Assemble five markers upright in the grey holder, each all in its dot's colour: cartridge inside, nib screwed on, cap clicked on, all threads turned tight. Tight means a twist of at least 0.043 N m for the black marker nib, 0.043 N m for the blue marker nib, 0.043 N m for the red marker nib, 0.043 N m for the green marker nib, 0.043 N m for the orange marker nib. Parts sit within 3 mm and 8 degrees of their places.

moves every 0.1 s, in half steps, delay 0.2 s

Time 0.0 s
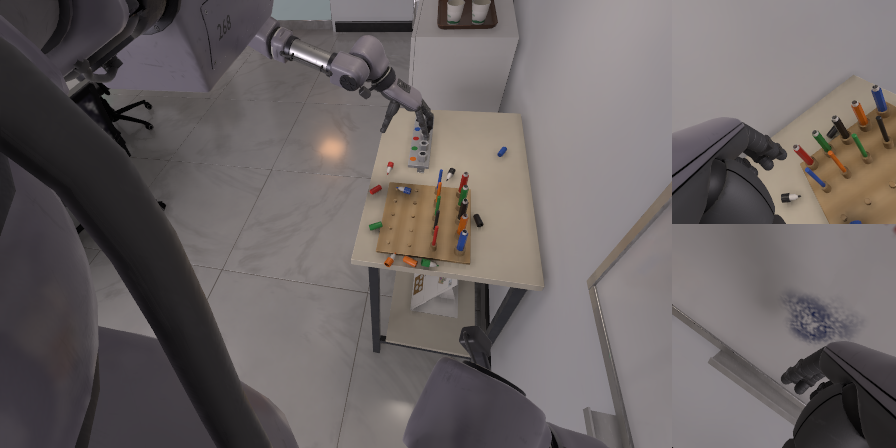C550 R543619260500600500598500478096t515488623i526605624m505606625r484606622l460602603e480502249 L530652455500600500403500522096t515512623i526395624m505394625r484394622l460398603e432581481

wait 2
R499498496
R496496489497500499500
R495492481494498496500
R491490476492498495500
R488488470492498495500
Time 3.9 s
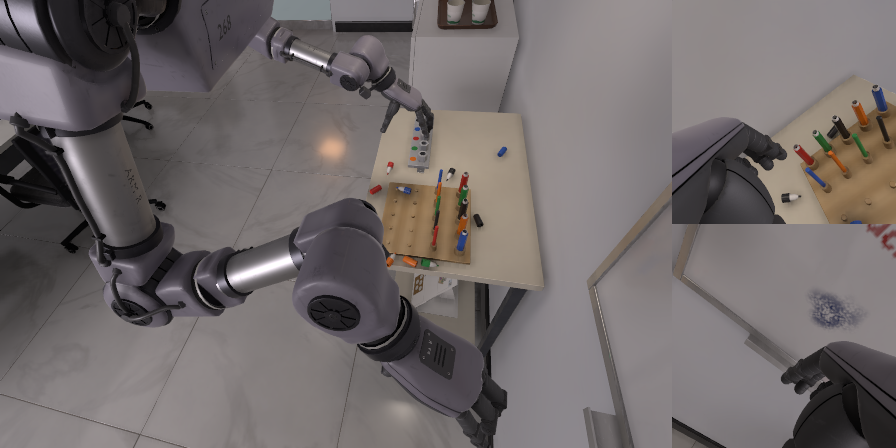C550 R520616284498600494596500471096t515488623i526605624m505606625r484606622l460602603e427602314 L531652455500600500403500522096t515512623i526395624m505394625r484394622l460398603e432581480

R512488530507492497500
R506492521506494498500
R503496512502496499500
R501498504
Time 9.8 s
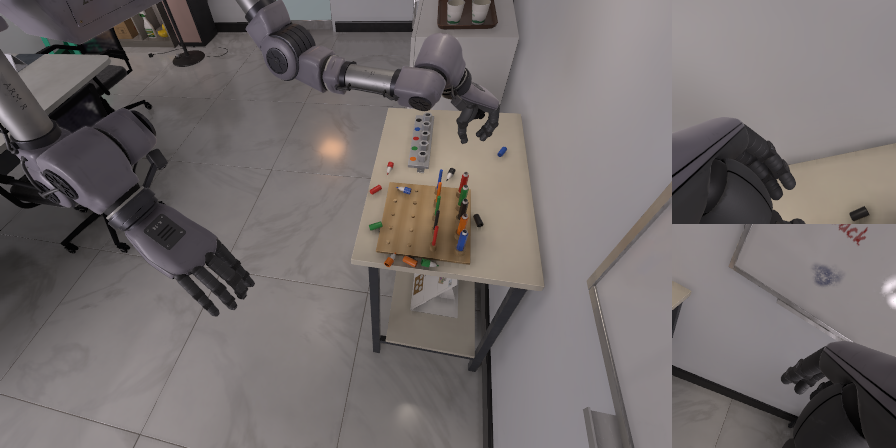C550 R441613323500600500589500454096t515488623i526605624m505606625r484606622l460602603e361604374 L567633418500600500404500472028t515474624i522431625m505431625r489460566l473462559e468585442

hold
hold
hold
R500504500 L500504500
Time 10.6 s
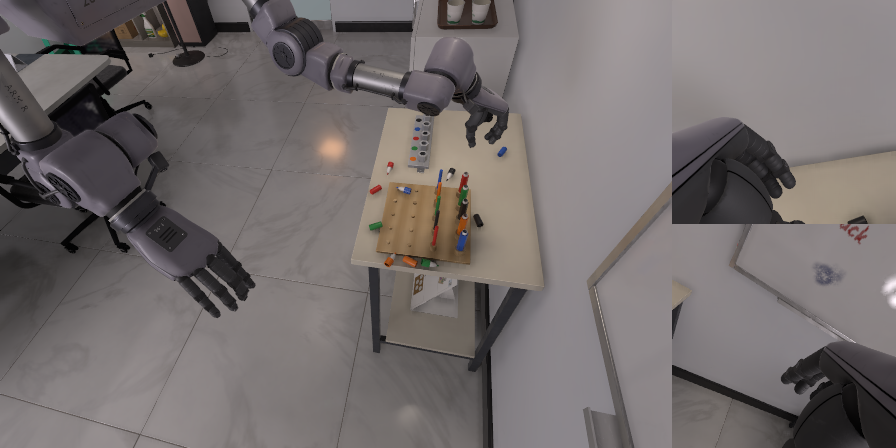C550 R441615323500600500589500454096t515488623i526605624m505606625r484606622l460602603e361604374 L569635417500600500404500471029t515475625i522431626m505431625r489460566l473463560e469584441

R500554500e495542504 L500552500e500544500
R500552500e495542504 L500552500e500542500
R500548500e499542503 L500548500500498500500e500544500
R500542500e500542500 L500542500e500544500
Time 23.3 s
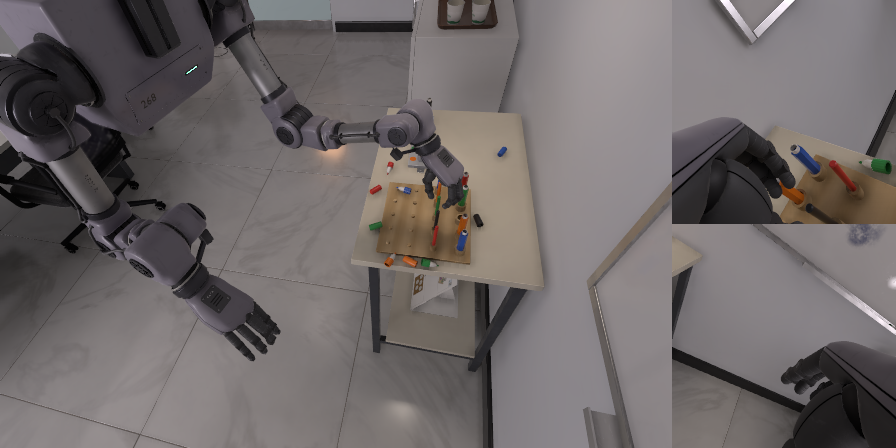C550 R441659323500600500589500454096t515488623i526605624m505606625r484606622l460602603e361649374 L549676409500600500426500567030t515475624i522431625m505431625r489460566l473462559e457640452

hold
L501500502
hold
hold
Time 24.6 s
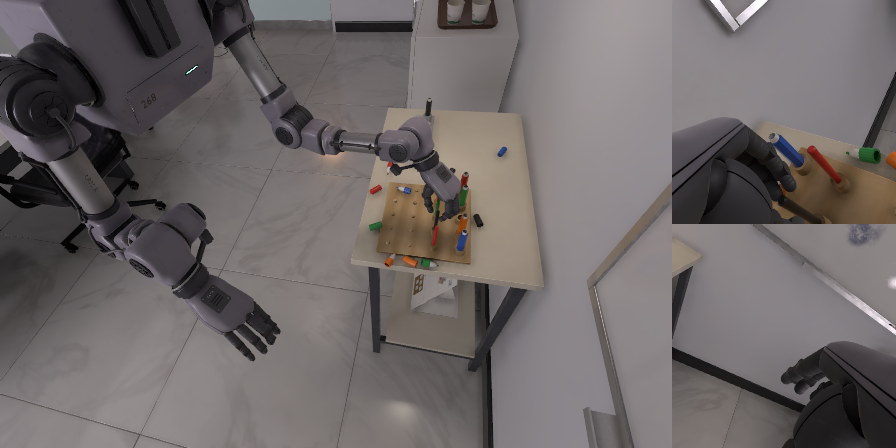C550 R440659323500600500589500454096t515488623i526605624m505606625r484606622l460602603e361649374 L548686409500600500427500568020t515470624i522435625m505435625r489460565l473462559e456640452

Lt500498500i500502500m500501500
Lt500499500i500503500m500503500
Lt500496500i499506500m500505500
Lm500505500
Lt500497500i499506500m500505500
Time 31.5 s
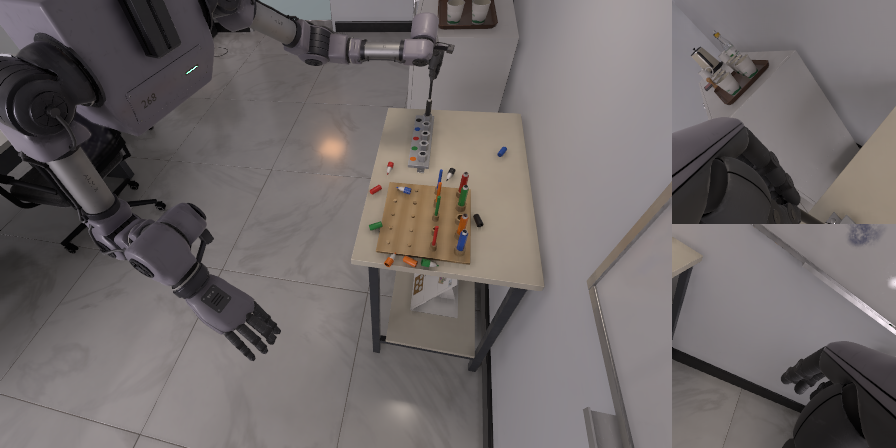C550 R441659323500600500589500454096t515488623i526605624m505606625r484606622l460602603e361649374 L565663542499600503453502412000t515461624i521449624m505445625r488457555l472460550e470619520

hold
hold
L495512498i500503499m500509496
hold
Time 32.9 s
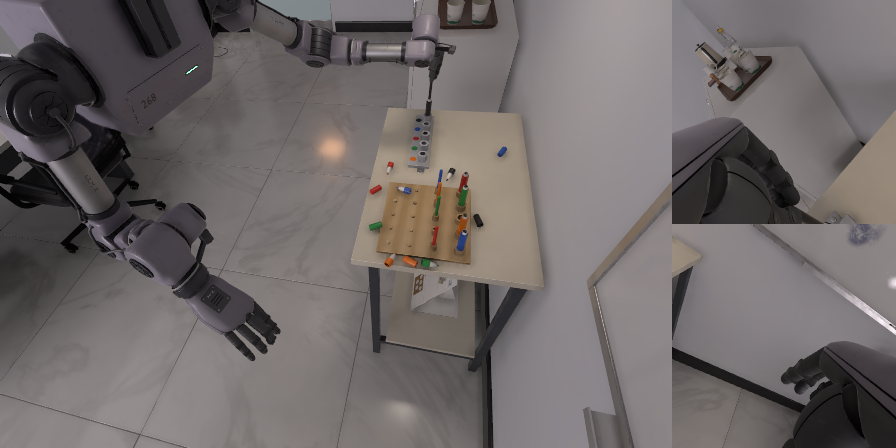C550 R440659323500600500589500454096t515488623i526605624m505606625r484606622l460602603e361649374 L565663542498600503456502410006t515464624i521446624m505442625r488457555l472460551e472619519

L501466508t500512500i501487500m500489500r500501506l501502506
L501478523497496499500t500512500i501489500m500490500r500501505l500501504
L502490538497494497500t500508500r500501505l500500503
L502500542497492497500
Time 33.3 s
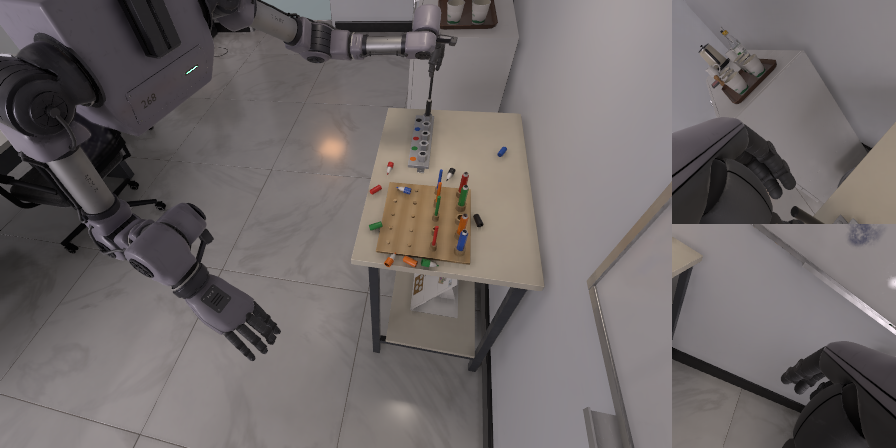C550 R440659323500600500589500454096t515488623i526605624m505606625r484606622l460602603e361649374 L565656543498600503457502410034t515478624i523429625m505428625r489459562l473462557e472616522

L501500536497494499500l500500501
L502500521497496499500
hold
hold
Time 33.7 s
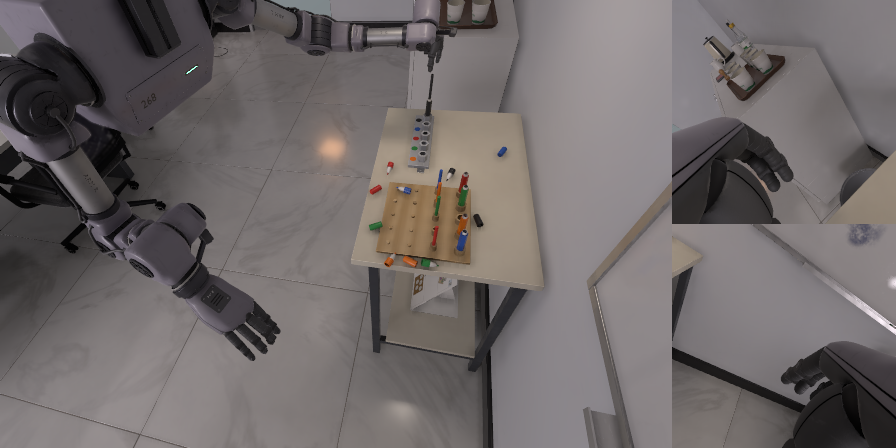C550 R440659323500600500589500454096t515488623i526605624m505606625r484606622l460602603e361649374 L565656551500600501461501408046t515484624i523423625m505423625r489460566l473462559e473613524

L498500501
hold
hold
L505502496
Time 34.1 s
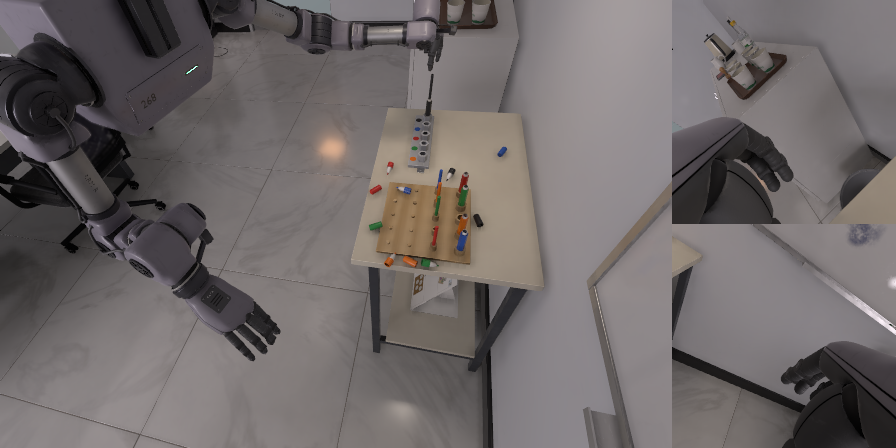C550 R440659323500600500589500454096t515488623i526605624m505606625r484606622l460602603e361649374 L565656551500600500461500408046t515484624i523423625m505423625r489460566l473462560e472613525

L510506492
L512508491
L510506492
L505508496
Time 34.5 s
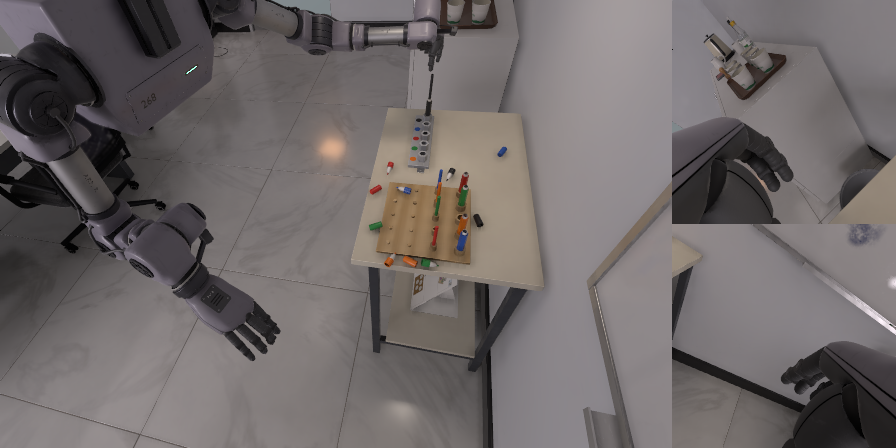C550 R441659323500600500589500454096t515488623i526605624m505606625r484606622l460602603e361649374 L566657551500600500461500408046t515484624i523423625m505423625r489460566l473462560e474614522

L501510497
L500510500
L498510501
L497508499
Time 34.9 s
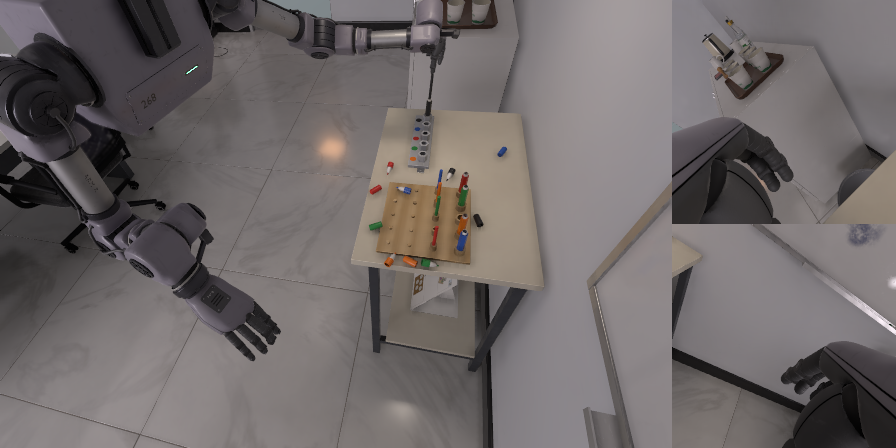C550 R441659323500600500589500454096t515488623i526605624m505606625r484606622l460602603e361649374 L567658550500600500461500408046t515484624i523423625m505423625r489460566l473462560e475615520

L496510500
L496514500503500501500
L496520500t501500501
L494526496
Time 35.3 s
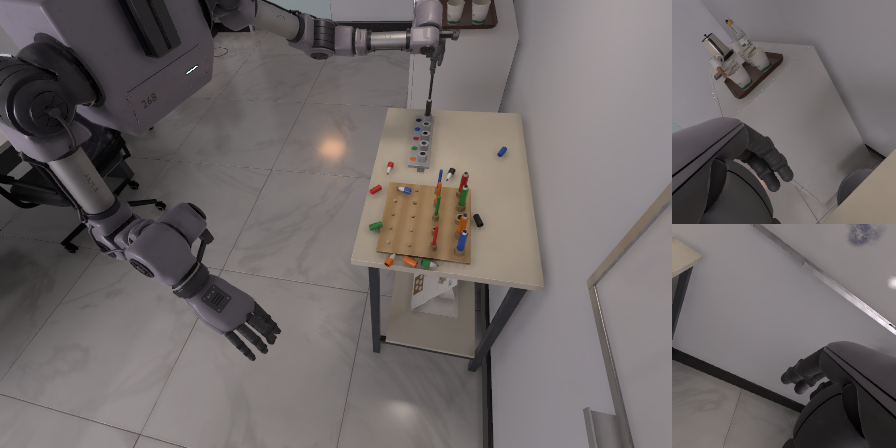C550 R441659323500600500589500454096t515488623i526605624m505606625r484606622l460602603e361649374 L567659550500600500461500408046t514484624i523423625m505423625r489460566l473462560e474615520

L494532496
L494546496
L494562496t501502501
L494570496t501503501
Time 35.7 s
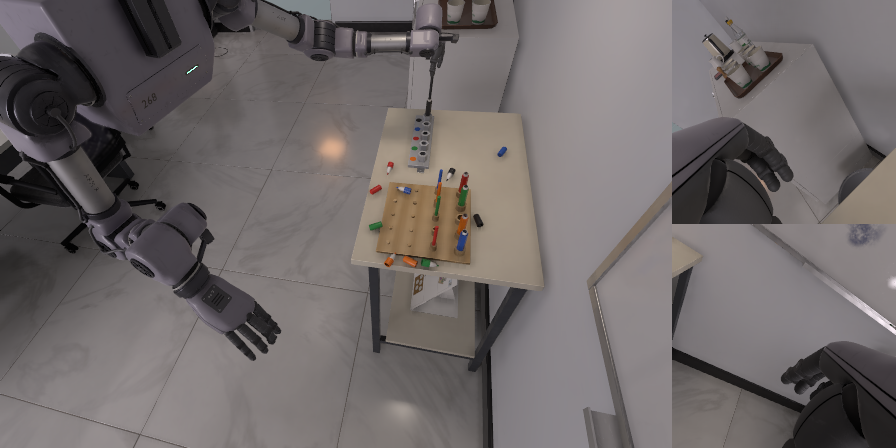C550 R441659323500600500589500454096t515488623i526605624m505606625r484606622l460602603e361649374 L567662550500600501461501408044t515482624i523423625m505423625r489460566l473462560e475617518

L492574497t501503501
L492576497
L492572497
L492556497
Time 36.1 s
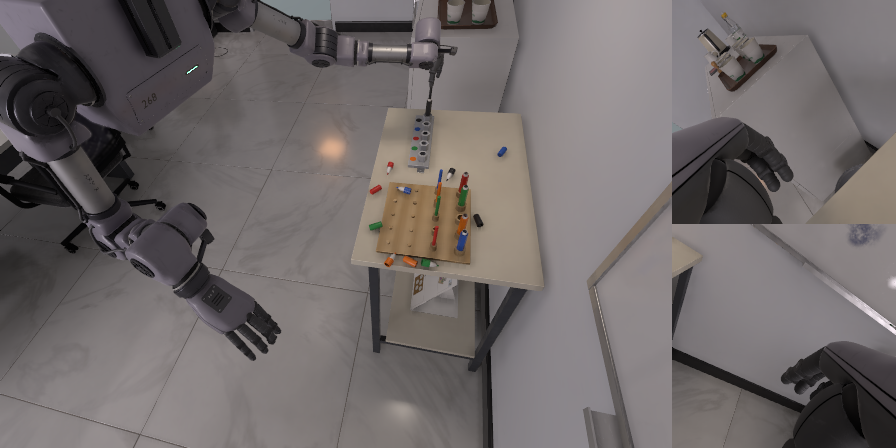C550 R441659323500600500589500454096t515488623i526605624m505606625r484606622l460602603e361649374 L567672550500600501461500408046t515484625i523423625m505423625r489460566l473462560e476619514

L492538497t501500500
L490528495
L487534494504500500500t501498500
hold
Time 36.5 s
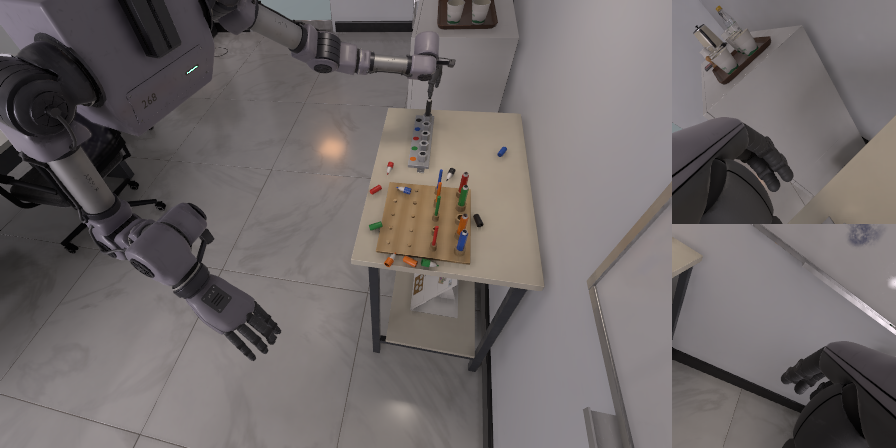C550 R441659323500600500589500454096t515488623i526605624m505606625r484606622l460602603e361649374 L568680550500600501461500408048t514486625i523423625m505423625r489460566l473463560e477620510

Lt502497500
Lt503496501
hold
L485530495t503500501i500501500m500502500
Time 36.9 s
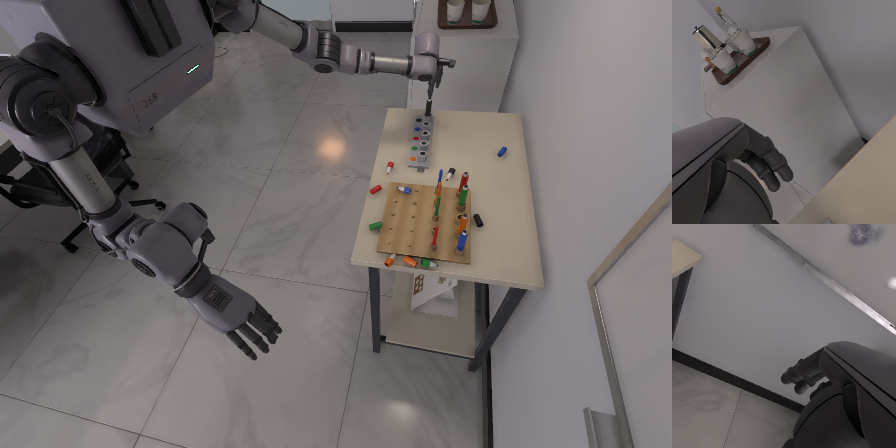C550 R441659323500600500589500454096t515488623i526605624m505606625r484606622l460602603e361649374 L568680550500600501461500408048t513486624i523423625m505423625r489460566l473463560e477620510

L488522496503500501500t502500500i500504500m500505500
L490512497502500499500
L496502500i500504500m500505500
L498494501502500499500t500501501i500504500m500504500
L501480497i500504500
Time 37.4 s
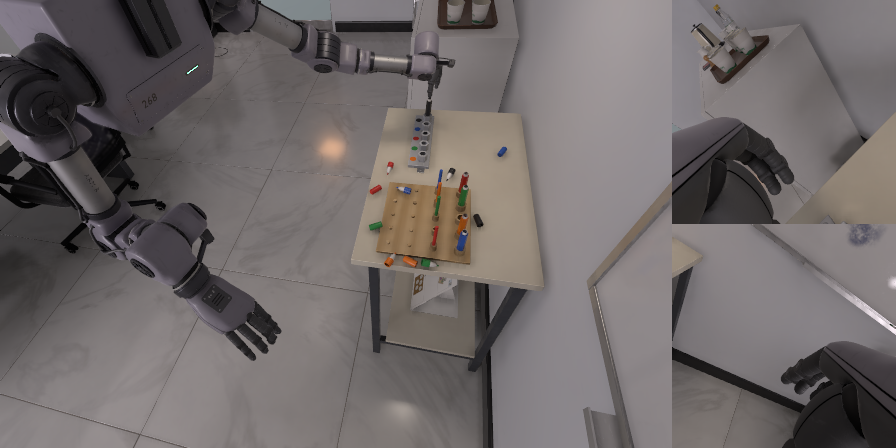C550 R441659323500600500589500454096t515488623i526605624m505606625r484606622l460602603e361649374 L567680550499600500461500408043t515486624i523427625m505428625r489460566l473463560e477620511

L500470489502504499500t500492500i500502500m500503499
L500474461502514499500t502470494i499511498m500512496r500500498l500500498
L498486430500526500500t500498500i500500501m500501500r500500501l500499500
L498496396498540501500t500502500i500499500m500498501r500500501l500500501
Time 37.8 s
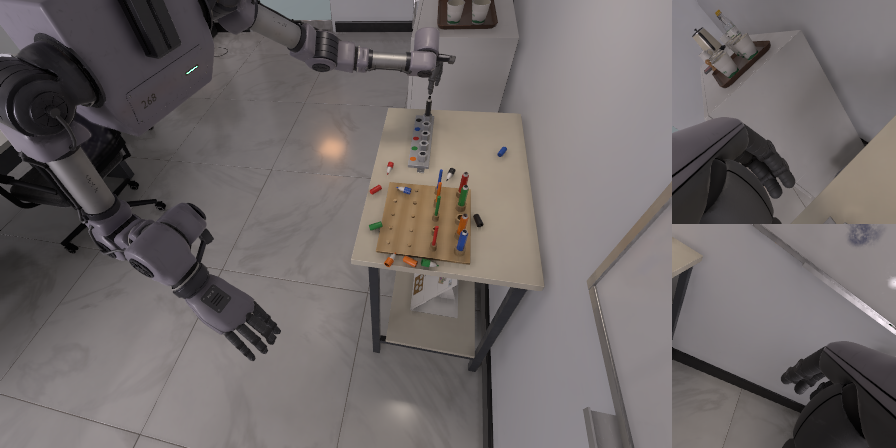C550 R441659323500600500589500454096t515488623i526605624m505606625r484606622l460602603e361649374 L567675547500600501457501410030t515478624i522432625m505433624r489460566l473463559e474621513

L500500378498548501500t499508502i500495501r500500501l500500501
L500502369500550500500t500499501
L500502367500550500500
L498502363498552501500
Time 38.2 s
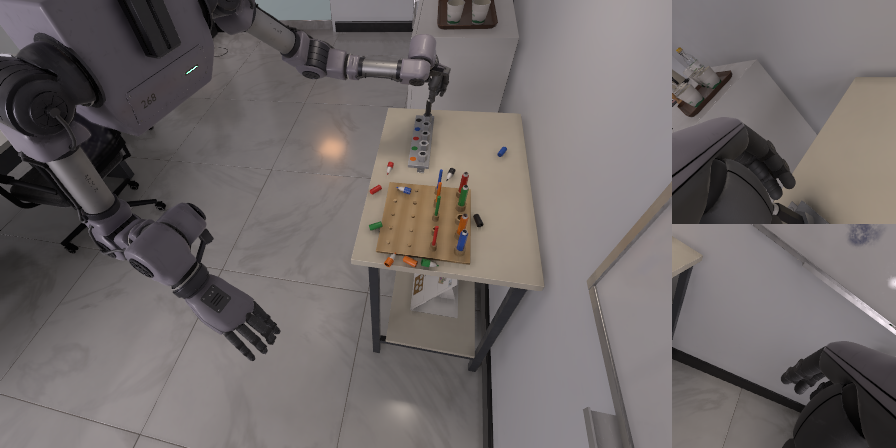C550 R440659323500600500589500454096t515488623i526605624m505606625r484606622l460602603e361649374 L567674523500600501431501427031t515477624i522431625m505432625r489460566l473462560e467627511

L500502367498552501500
L500500367497550499500
L500500369497550499500
L500502367498550501500
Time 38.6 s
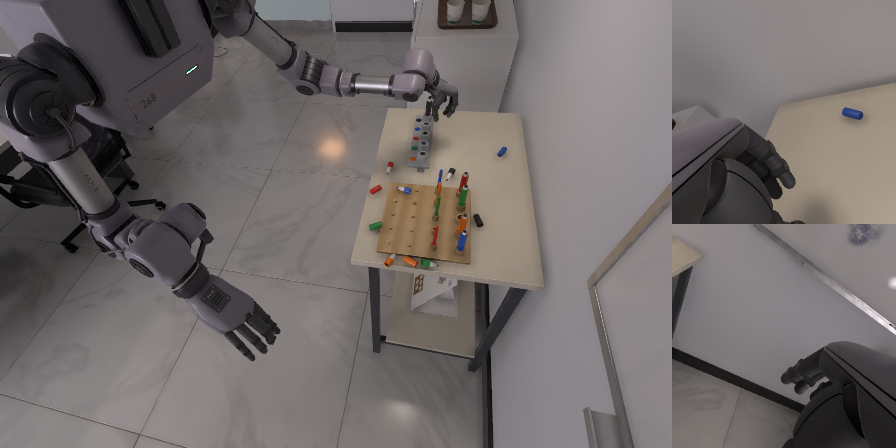C550 R440659323500600500589500454096t515488623i526605624m505606625r484606622l460602603e361649374 L566675498500600501412500453029t515475625i522431625m505432625r489460566l473462560e464633504

L499502365498550501500
L500500369498550501500
L500502367500552500500
L500502369500550500500
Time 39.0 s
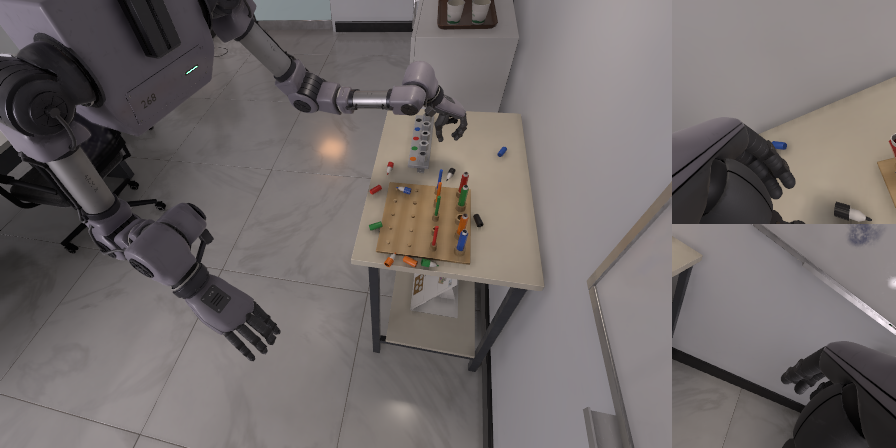C550 R440659323500600500589500454096t515488623i526605624m505606625r484606622l460602603e361649374 L566675466500600500400500493029t515475625i522431625m505432625r489460566l473462560e464639485

L499500365498552501500
L498500370498550501500
L498500370500550500500
L499502365500550500500
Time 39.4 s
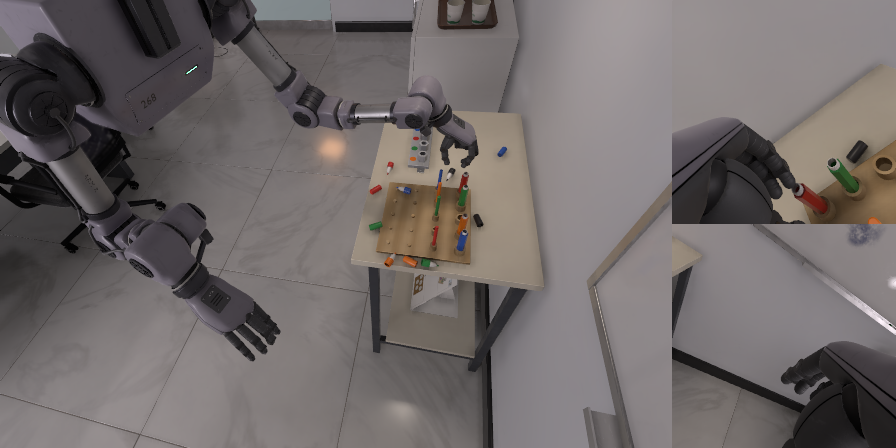C550 R440659323500600500589500454096t515488623i526605624m505606625r484606622l460602603e361649374 L566675442500600500403500525029t515475625i522431625m505432625r489460566l473462560e465639472

L499502371498548501500
L501504386498544501500
L499508410500536500500
L499518442499522498500
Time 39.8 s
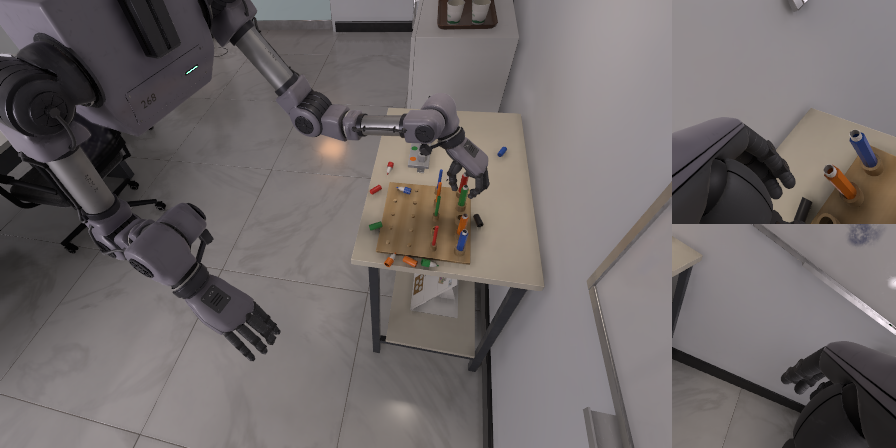C550 R440659323500600500589500454096t515488623i526605624m505606625r484606622l460602603e361649374 L566675415499600500418499557029t515475625i522431625m505432625r489460566l473462560e470634455

L499526475499510498500
L498522494
hold
hold
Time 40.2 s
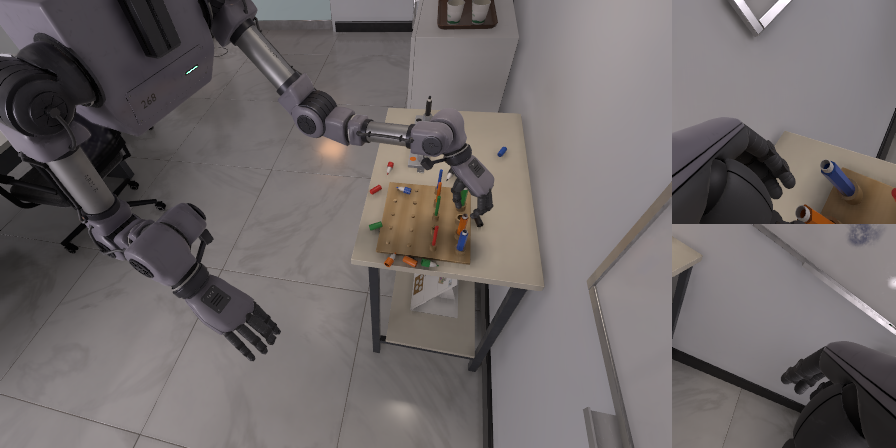C550 R440659323500600500589500454096t515488623i526605624m505606625r484606622l460602603e361649374 L565679405500600501427500568029t515475625i522431625m505432625r489460566l473462560e473629447

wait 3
L501500502
hold
L501500502
hold
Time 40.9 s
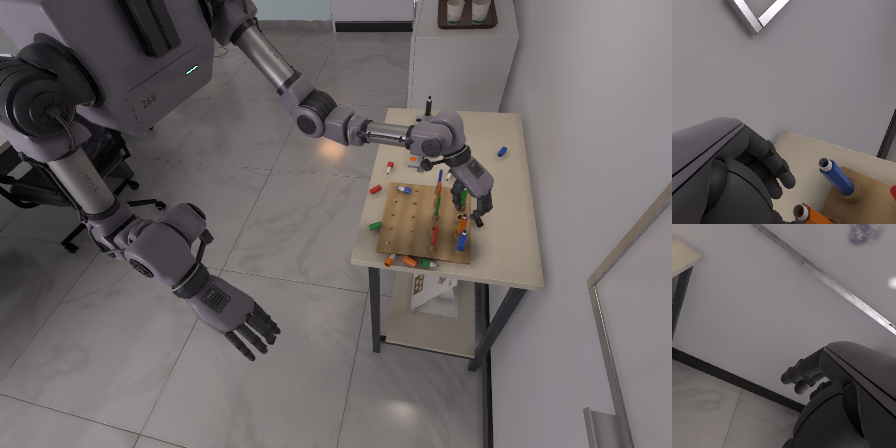C550 R440659323500600500589500454096t515488623i526605624m505606625r484606622l460602603e361649374 L566680405500600500427500568029t515475625i522431625m505432625r489460566l473462560e473629447

hold
hold
L501518497499498503500
L500536496499496503500
L501542497
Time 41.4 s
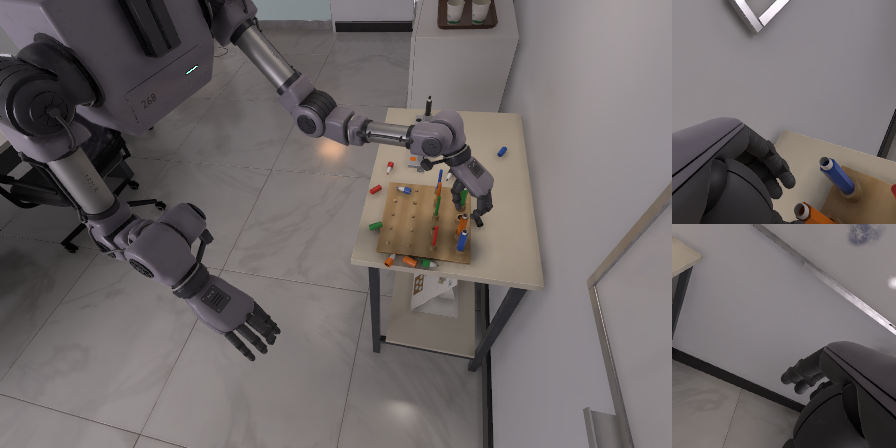C550 R440659323500600500589500454096t515488623i526605624m505606625r484606622l460602603e361649374 L566681405500600500426500568029t515475625i522431625m505432625r489460566l473462560e473629447

L499540498
L500526500
hold
hold
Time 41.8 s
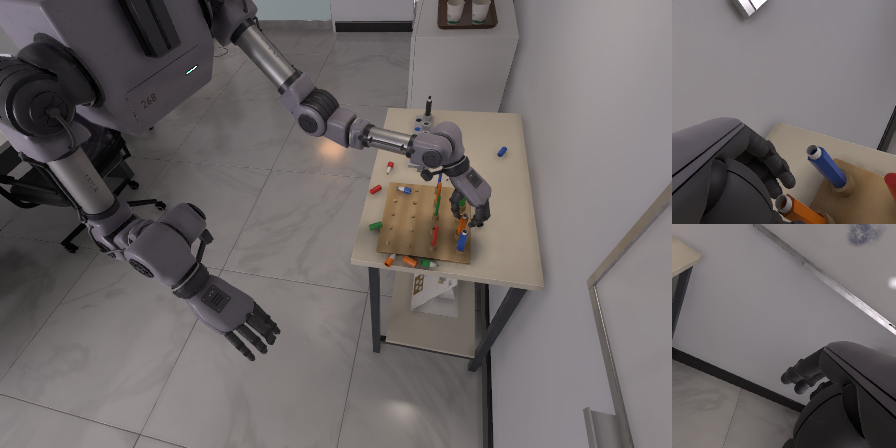C550 R440659323500600500589500454096t515488623i526605624m505606625r484606622l460602603e361649374 L566689404499600500426499567029t515475625i522431625m505432625r489460566l473462560e474628447

hold
Lt500496500i500503500m500503500
Lt500494500i500505500m500505500
hold
Lt500495500i500505500m500505500
Lt500495500i500505500m500505500
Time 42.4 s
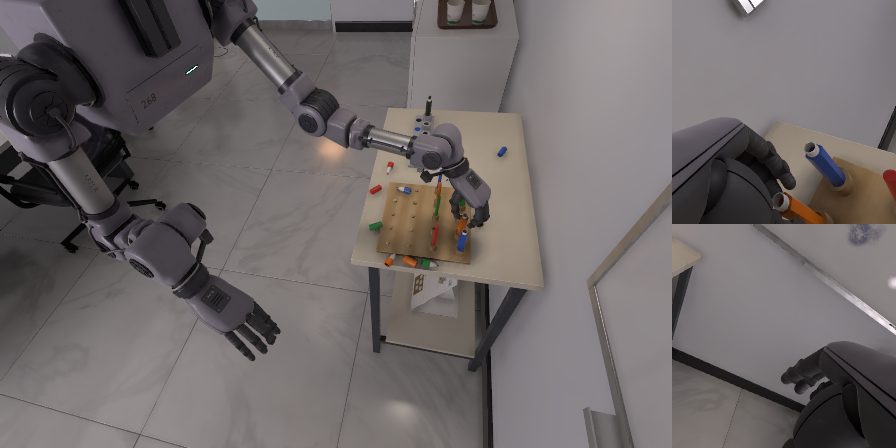C550 R440659323500600500589500454096t515488623i526605624m505606625r484606622l460602603e361649374 L566689404499600500426499567022t515471625i522434625m505435625r489460566l473462560e474628447

Lt500495500i500505500m500505500
Lt500497500i500505500m500505500
Lt500496498i500501499m500501499
Lt501490496i500503498m500503498r500500498l500500498
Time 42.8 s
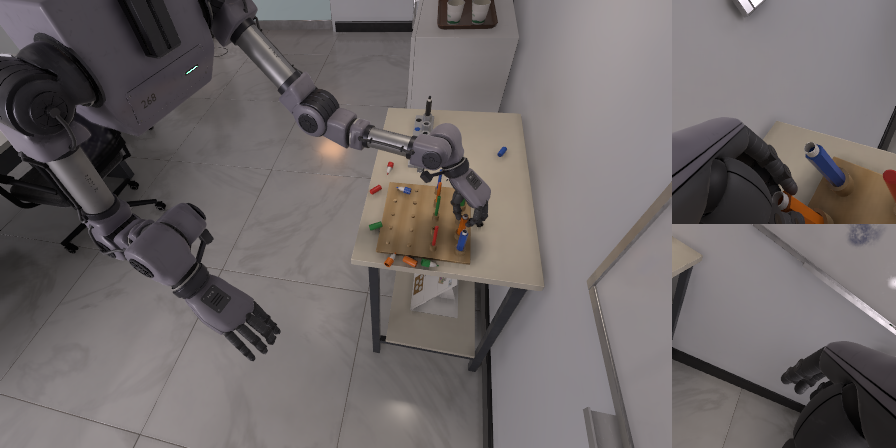C550 R441659323500600500589500454096t515488623i526605624m505606625r484606622l460602603e361649374 L566689404499600500426499567013t515468625i522439626m505440626r489460566l473462560e474628447

Lt501485495i500505498m500504497r500500497
L500488500t501485495i499507498m500506497l500500497
L500468500t501487496r500500497
L500444500i499508497r500500497l500500498
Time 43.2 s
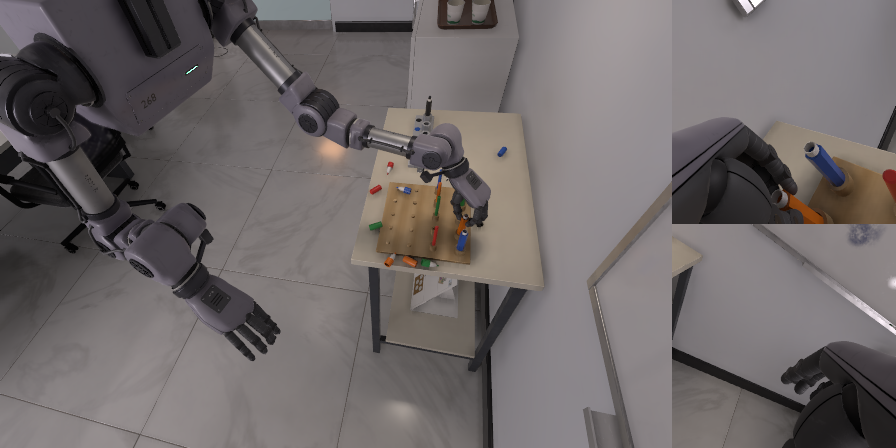C550 R440659323500600500589500454096t515488623i526605624m505606625r484606622l460602603e361649374 L566689404499600500426499567011t515465624i522438625m505440625r489460564l473462558e474628447

L500426500l500500498
L499414509r500500497l500500498
L497410525
L491416555r500499497l500499498
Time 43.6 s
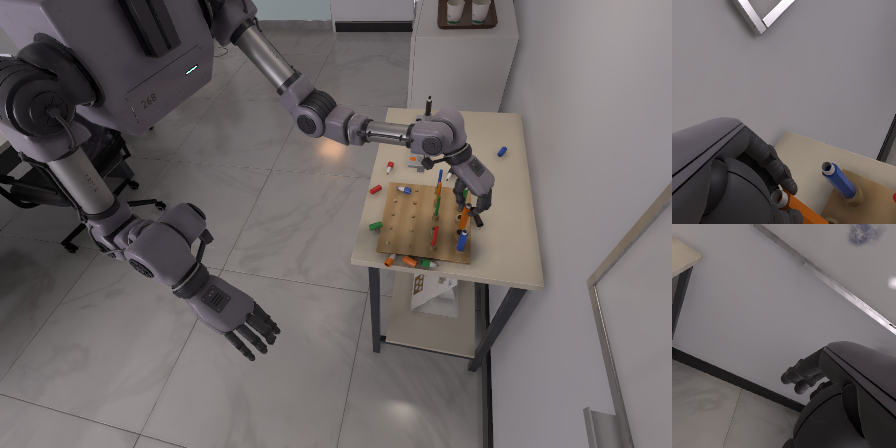C550 R440659323500600500589500454096t515488623i526605624m505606625r484606622l460602603e361649374 L566674405500600500426500567011t515465624i522439625m505440625r489460560l473462555e473629447

L486434589
L479454618
L477474629500502500500r500499498l500499498
L478486635
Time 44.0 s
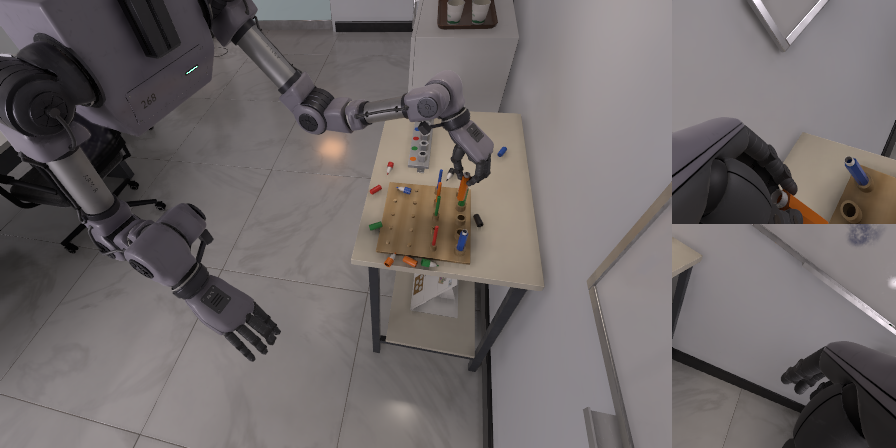C550 R441659323500600500589500454096t515488623i526605624m505606625r484606622l460602603e361649374 L563659421500600500426500567011t515465624i522439625m505440625r488459558l473461553e472633460

L478492635
L477494638
L477496638
L477500634499502503500
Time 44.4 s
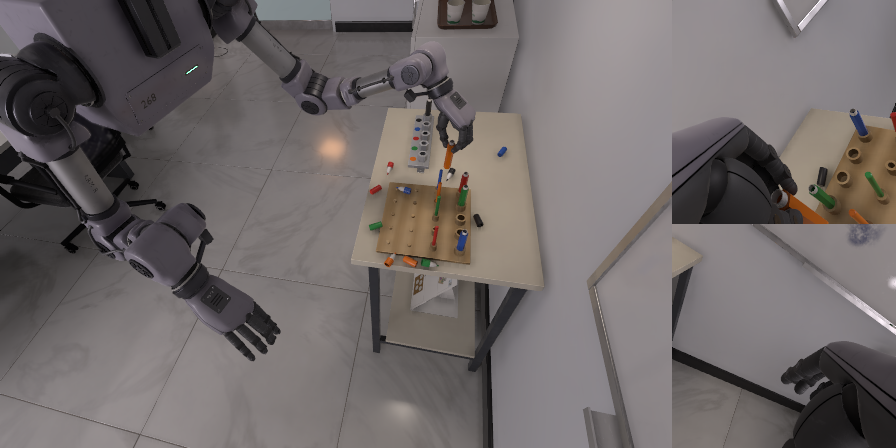C550 R441659323500600500589500454096t515488623i526605624m505606625r484606622l460602603e361649374 L558657449500600500426500567011t515465624i522439625m505440625r488458556l472461551e469635491

L476506632
L477520623
L480542609
L486562579500500500500
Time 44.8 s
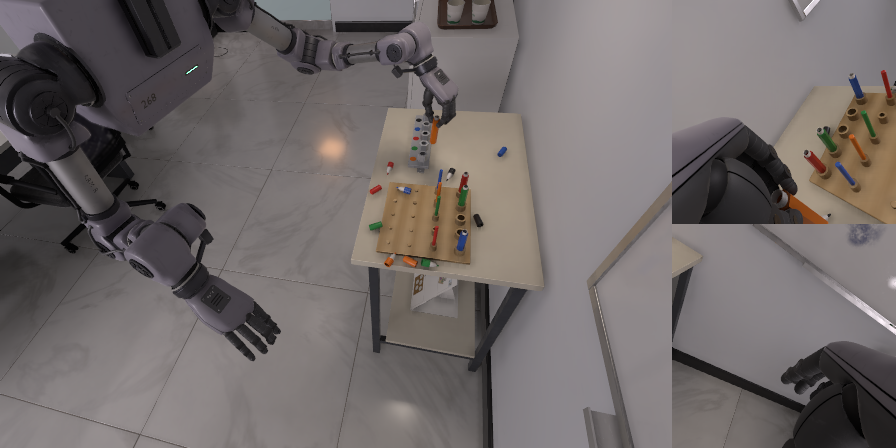C550 R441659323500600500589500454096t515488623i526605624m505606625r484606622l460602603e361649374 L553658477500600500427500568011t515465624i522439625m505440624r488458556l472461551e463620526

L493578542
L498580516
L499564503
L500542500
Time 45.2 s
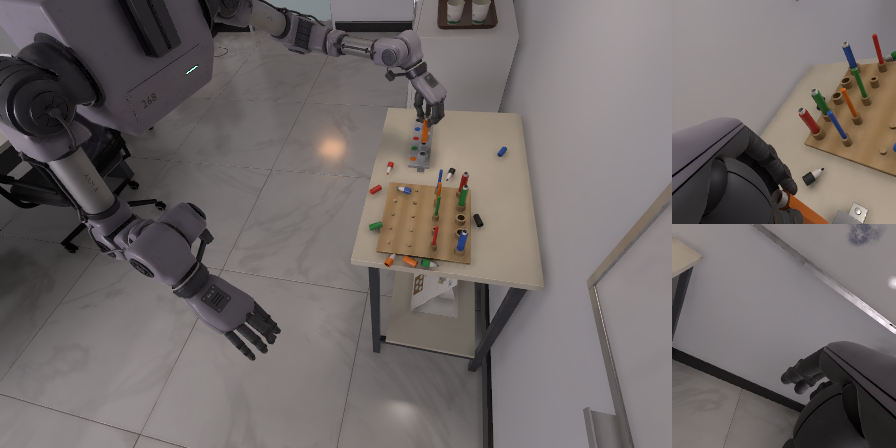C550 R440659323500600500589500454096t515488623i526605624m505606625r484606622l460602603e361649374 L551671488499600500427500568011t515465624i522439625m505440624r488458556l472461551e459616533

L500518500
hold
hold
hold
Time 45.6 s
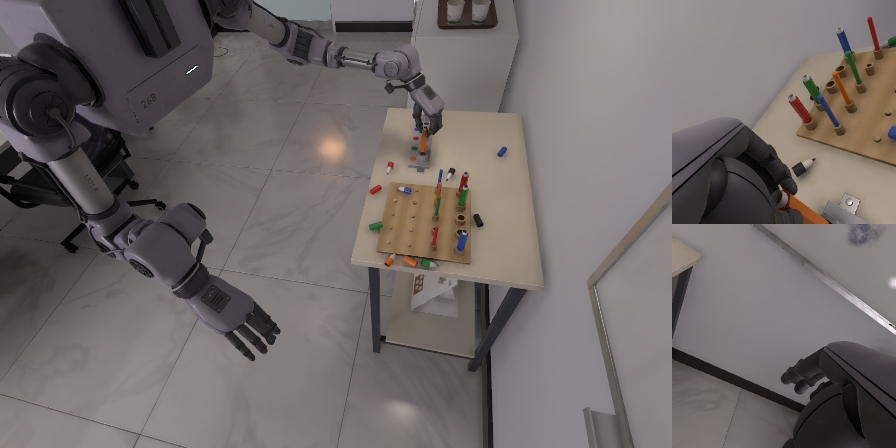C550 R441659323500600500589500454096t515488623i526605624m505606625r484606622l460602603e361649374 L551679488500600500427500568011t515465624i522439625m505440624r488458556l472461551e457622528

hold
L501504502497498499500
L503510501495498498500
L501514502
L500514500
L500512500
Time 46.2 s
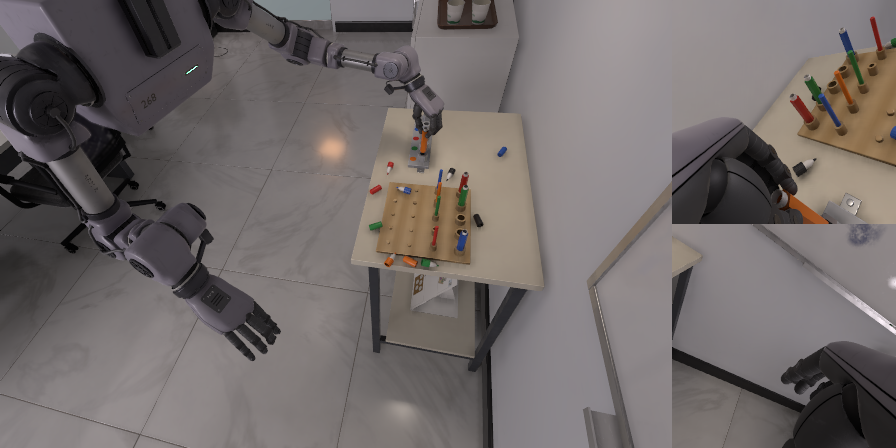C550 R440659323500600500589500454096t515488623i526605624m505606625r484606622l460602603e361649374 L551680488500600498426502567011t515465624i522439625m505440624r488458556l472461551e457622528

L499516498t503488496r500499500l500499499
L499528498
L500538500
L500532500
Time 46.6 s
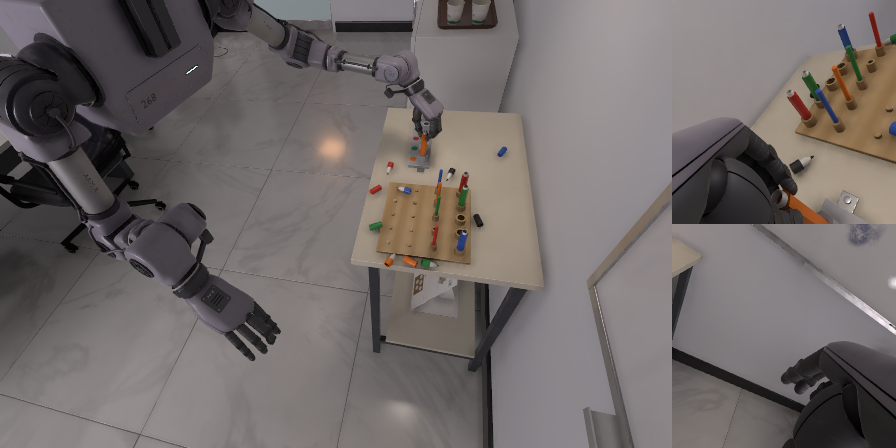C550 R441659323500600500589500454096t515488623i526605624m505606625r484606622l460602603e361649374 L551683488500600498426502567011t516465624i522439625m505440624r488458556l472460551e457623526

L500518500
hold
hold
hold
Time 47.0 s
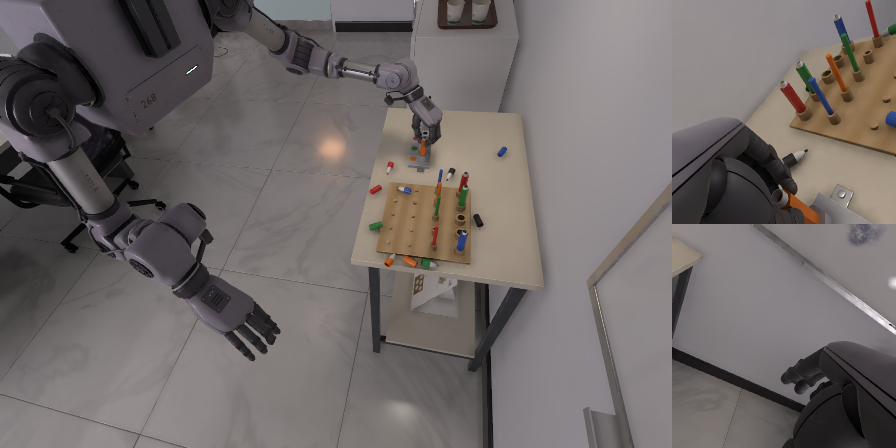C550 R441659323500600500589500454096t515488623i526605624m505606625r484606622l460602603e361649374 L551688488501600498426502568011t516465624i522439625m505441624r488457556l472460550e456626523

L500502500500498500500t500491498i499506499m500504499
L500500500500496500500t500497499i500502499m500501499
Lt500501500i500499500m500499500
L498502501500496500500
Li500499500m500499500
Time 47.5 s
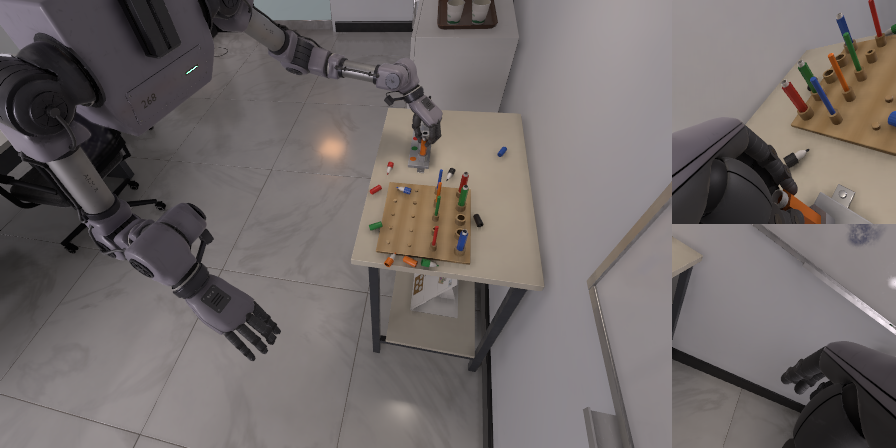C550 R440659323500600500589500454096t515488623i526605624m505606625r484606622l460602603e361649374 L551688488501600498425502566013t516466624i522438625m505440624r488457556l472460550e456626523

L500496500500496500500t500501500i500499500m500499500
L499478498t500503500i500497500m500497500
L501458497500500500500t500508500i501493500m500493500r500501503l500501502
L502450493500504500500i501494500r500501505l501502505
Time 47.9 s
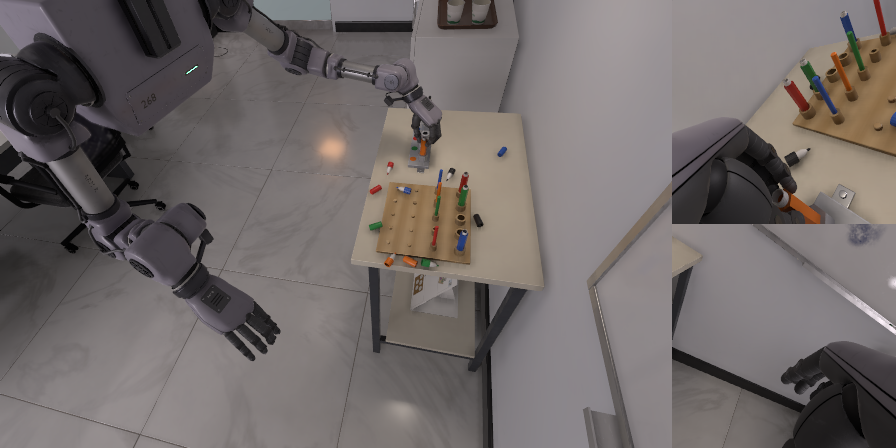C550 R440659323500600500589500454096t515488623i526605624m505606625r484606622l460602603e361649374 L551688488501600498423502564015t516468624i522436625m505439624r488457556l472460550e456627523

L503452480500508500500t499505500i500497500m500495501r500501505l501502506
L503466443500518500500r500501506l500502506
L507480407500528500500r500501505l500501504
L508488379501536502500r500501504l500500503
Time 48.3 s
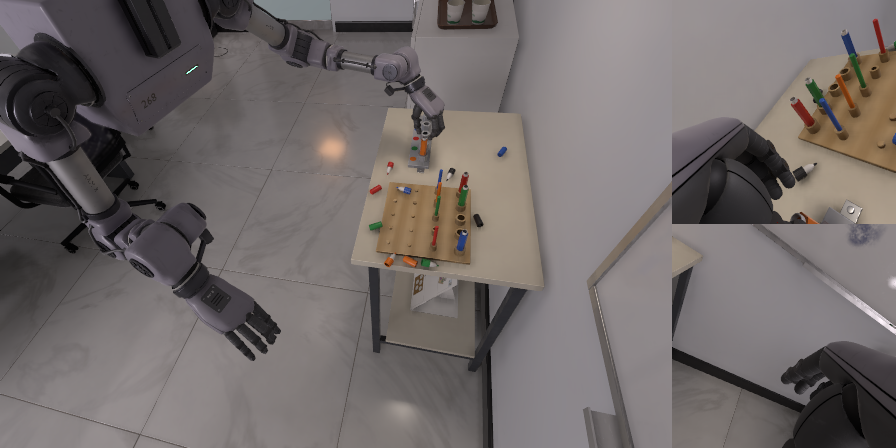C550 R440659323500600500589500454096t515488623i526605624m505606625r484606622l460602603e361649374 L552677483501600498428502569029t515475624i522431625m505432625r488458561l473462556e458624525

L508488368503540501500r500501502
L510488365502542499500r500501501
L508490366502542499500
L507492381502538499500
